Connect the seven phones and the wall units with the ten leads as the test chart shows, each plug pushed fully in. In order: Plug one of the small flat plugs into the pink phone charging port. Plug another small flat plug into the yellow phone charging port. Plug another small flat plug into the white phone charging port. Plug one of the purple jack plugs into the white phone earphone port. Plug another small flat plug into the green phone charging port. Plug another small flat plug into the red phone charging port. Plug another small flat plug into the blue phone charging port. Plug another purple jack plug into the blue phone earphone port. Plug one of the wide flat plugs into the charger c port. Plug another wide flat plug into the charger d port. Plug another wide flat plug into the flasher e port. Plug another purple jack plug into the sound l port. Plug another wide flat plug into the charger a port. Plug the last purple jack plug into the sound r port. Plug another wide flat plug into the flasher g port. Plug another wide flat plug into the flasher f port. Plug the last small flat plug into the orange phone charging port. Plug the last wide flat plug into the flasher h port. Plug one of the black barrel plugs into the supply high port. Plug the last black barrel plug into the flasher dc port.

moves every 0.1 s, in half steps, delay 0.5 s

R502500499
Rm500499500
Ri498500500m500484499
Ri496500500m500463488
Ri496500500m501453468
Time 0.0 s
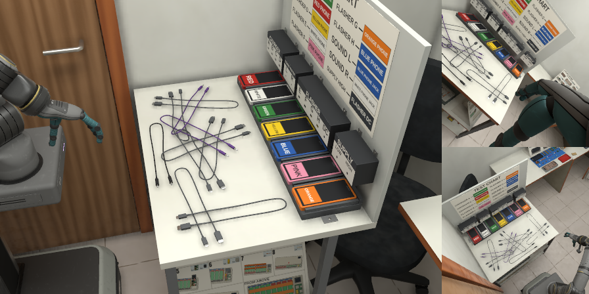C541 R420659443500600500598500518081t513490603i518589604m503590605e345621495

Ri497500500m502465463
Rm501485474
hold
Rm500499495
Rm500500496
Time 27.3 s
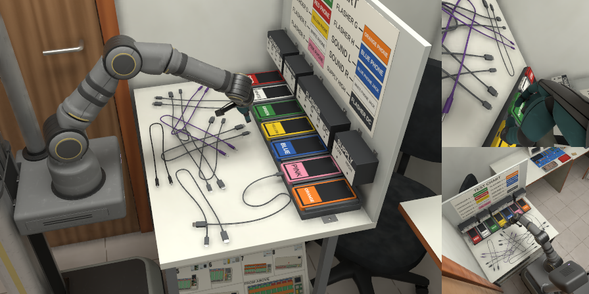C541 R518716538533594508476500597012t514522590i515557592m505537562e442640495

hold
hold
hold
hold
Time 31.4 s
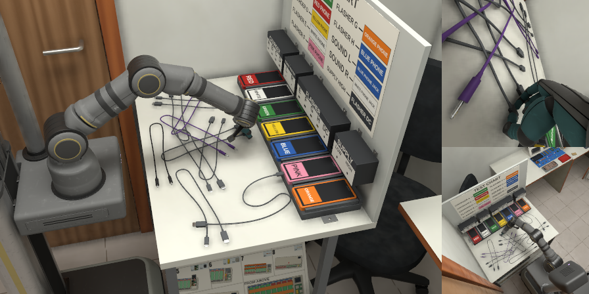C541 R519739545534593516458500591002t515528589i515550590m505537556e452654498

Rt500503499i500497499
Rt501508497i501492497
Rt502514493i503487493m500500498
Rt502515492i503486492
Rm500500497
hold
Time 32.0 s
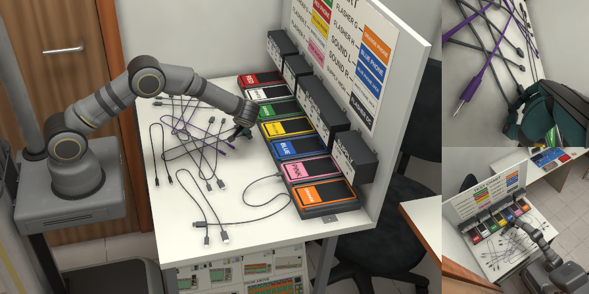C541 R519739544534593516458500591003t514528590i515550590m505537559e452654498

R501498497i503485492m500500498
R501494497t502515492m500500498
R501484497
R502474499t502514492i503487492m500501498
R502466499t502510495i502491495
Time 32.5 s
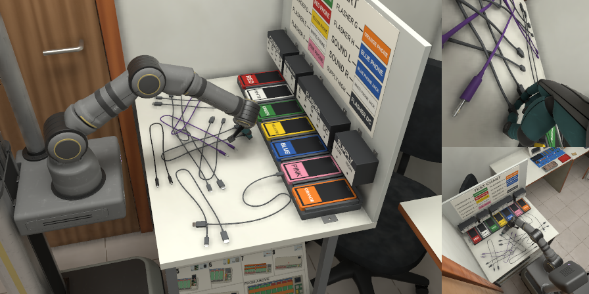C541 R519739544534593516458500591002t514529590i515549590m506537556e452654498

R500460500t501507497i501494497
R500460500
hold
R499488498i501494496
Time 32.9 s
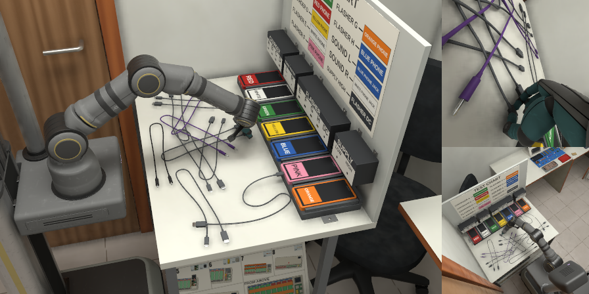C541 R519737544534593516458500591002t515528590i515549591m506537554e452653498

hold
hold
hold
hold
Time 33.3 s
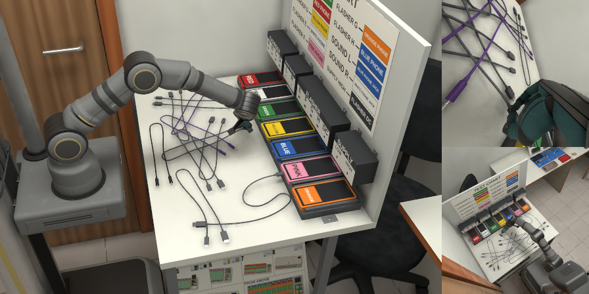C541 R519731544534593516458500591002t515528590i515549591m506538553e450650497

hold
hold
hold
hold
